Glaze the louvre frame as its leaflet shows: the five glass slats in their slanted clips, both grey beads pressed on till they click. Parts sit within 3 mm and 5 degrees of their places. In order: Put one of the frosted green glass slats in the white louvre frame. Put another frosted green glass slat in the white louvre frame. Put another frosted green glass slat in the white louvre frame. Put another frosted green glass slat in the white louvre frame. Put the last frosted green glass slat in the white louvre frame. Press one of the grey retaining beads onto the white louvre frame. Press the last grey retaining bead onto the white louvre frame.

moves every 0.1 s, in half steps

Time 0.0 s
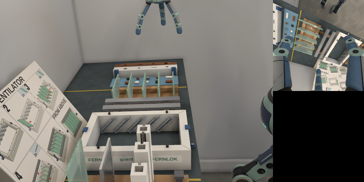C525 R515564511499600500479500402142t500418647i571541647m429541647e599485494

hold
B501499502
B503495506
B506489513
B510484519
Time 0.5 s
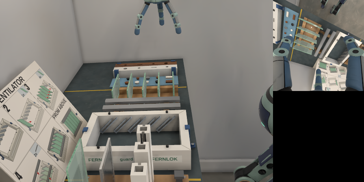C525 R514564511499600500481500402142t500418647i571541647m429541647e598485496

B513479525
B515475531
B517472535
B519469538
B521467540
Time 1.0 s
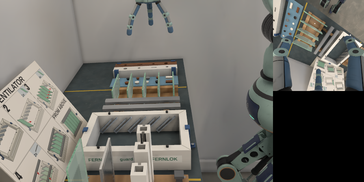C525 R505564514499600500494500400142t500418647i571541647m429541647e592485508

B522466542
B522465544
B522464544
B521466541
B520468540
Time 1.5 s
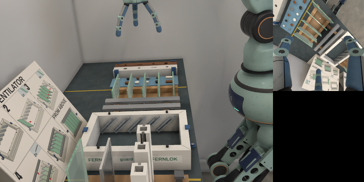C525 R494564516499600500510500401142t500418647i571541647m429541647e580485524

B518471536
B517474533
B514477528
B511482522
B508487516
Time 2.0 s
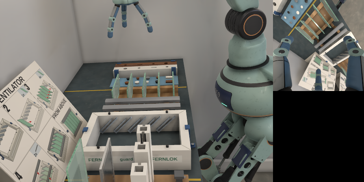C525 R486564516499600500521500402142t500418647i571541647m429541647e571485534

B505491511
hold
hold
hold
hold
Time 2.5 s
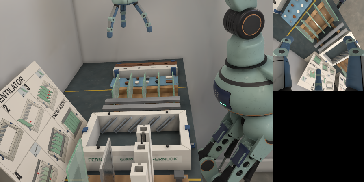C525 R486564515499600500522500402142t500418647i571541647m429541647e569485536

hold
hold
hold
hold
R510510504500490500500t500512500i490494500m510494500
R522522506500480500500
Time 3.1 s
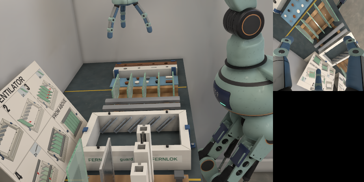C525 R487565516499600500525500403142t500421647i569540647m431540647e570484536

R533530508500474500500t500511500i491495500m509495500
R539534511500468500500t500507499i491495499m509495499
R540538512500466500500t500506500i491495500m509495500
R540540512500464500500t500505500i491495500m509495500
R540540512500464500500t500506500i490494500m510494500
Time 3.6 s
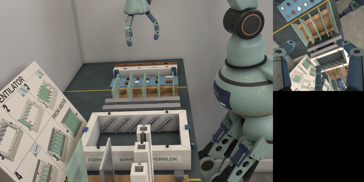C525 R497574519499600500553500415108t500436647i553531647m447531647e576482537

R542540511500464500500t500507500i490494500m510494500
R543540512501464499500t500508500i490494500m510494500
R542538514501464499500t500508500i490494500m510494500
R540538512499464499500t500508500i490494500m510494500
R539540511499466499500t500508500i489494500m511494500
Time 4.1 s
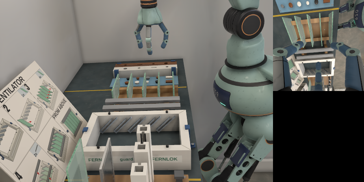C525 R508585522500600500578500438078t500447647i538522647m462522647e582481539

R542540511500464500500t500508500i489494500m511494500
R542538514500464500500t500511500i489494500m511494500
R542540514500464500500t500512500i489494500m511494500
R540540512500464500500t500512500i489494500m511494500
R542540511500466500500t500512500i490494500m510494500
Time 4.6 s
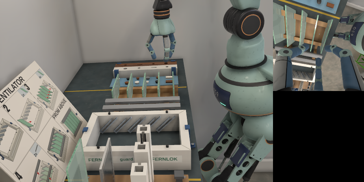C525 R519597526500600499595500468044t500463647i523513647m477513647e586481540

R542544511500466500500t500513500i495497500m505497500
R534556510500470500500t500513500i496497500m504497500
R524566509501478499500t500507500i498499499m502499499
R514564505501488499500t500505497i490494495m510494495
R504548501t500504500i499500500m501500500
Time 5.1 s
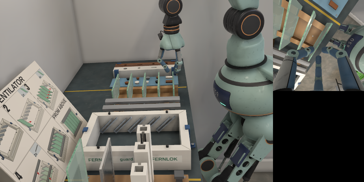C525 R527613528501600500600499491021t500478646i515508646m485508646e579482538

R500526500t500507498i493496497m507496497
Rt500512495i488493493m512493493
Rt500500501i503502501m497502501
hold
R500502500
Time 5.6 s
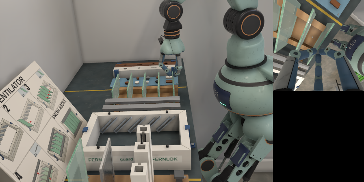C525 R527616528500600500600500491012t500484646i511507645m489507645e576483538

R500516500t500498501
R500530500t500505500i497498501m503498501
R500536500
R500532500t500505500
R500518500t500505500i495497500m505497500
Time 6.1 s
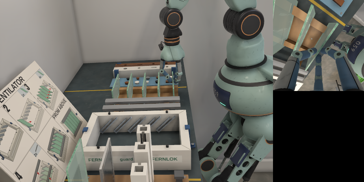C525 R527623528501600500600499491011t500487647i512507647m488507647e568485536

Rt500505500i495497500m505497500
Rt500500499i499499500m505497500
Rt500499499m506496499
Rt500507497i493495496m507495496
Rt500517493i482489489m516490488
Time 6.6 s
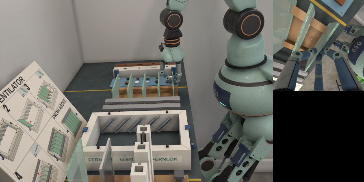C525 R527624528500600500600500491005t500487647i509506647m493505648e568485536

Rt500524487i473484480m525485479
Rt500525484i473483477m526483476
R500498500i474483478
R500486500t500524485
R500472500
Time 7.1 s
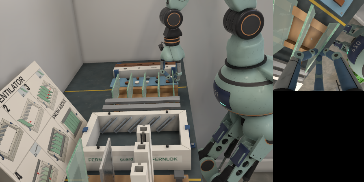C525 R527622528500600500600500491000t500490646i506505646m495505646e569485536

R501464499
R500460500
R499444499
R500430497500500500500
R501418484500500503500m524482478
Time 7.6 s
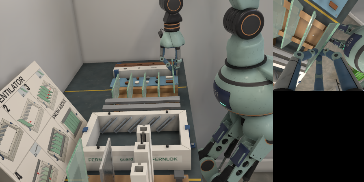C525 R527607527500600500600500491000t500490646i506505646m495505646e583481539

R501418466499500507500
R506448435499498513500
R506480408499498518500
R507500398501500520500
R508504396500500521500
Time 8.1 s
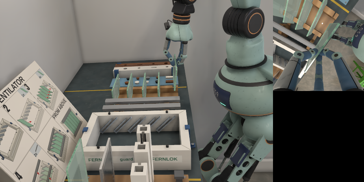C525 R528597506484599501598516492000t500490646i506505646m495505646e593480544

R510506398498500523500
R512508398498498526500
R517510396498498528500
R519510393497498530500
R521512394499498531500
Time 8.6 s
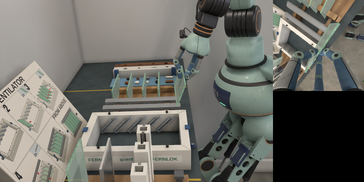C525 R532599478459591501591541493000t500490646i506505646m495505646e583481536

R522512396497498533500
R524514400497498533500m525483478
R525514398497498536500
R520520407499500534500
R515526419497500530500
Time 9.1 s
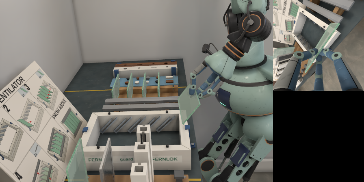C525 R537603451433574500574567492000t500490646i506505646m495505646e580488508

R503534446498498520500
R495534476499498510500
R493522493
hold
hold
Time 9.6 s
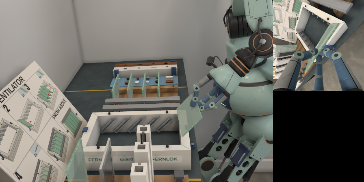C525 R536608445428569499569572492000t500490646i506505646m495505646e580494496

hold
R499514501500500503500
R497526500502500507500
R493524499
R489516501
